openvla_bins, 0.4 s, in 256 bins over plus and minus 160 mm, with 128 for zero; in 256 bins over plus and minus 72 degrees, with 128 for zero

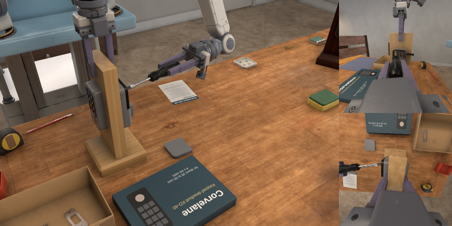R -163 -105 750, 1 81 59, -86 31 -41, 35. L -7 -124 871, -73 41 -55, -68 -51 52, 29. Camera 649, -1 -80 -60

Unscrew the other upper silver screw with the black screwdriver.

128 128 128 128 128 128 80 129 131 128 193 90 178 60
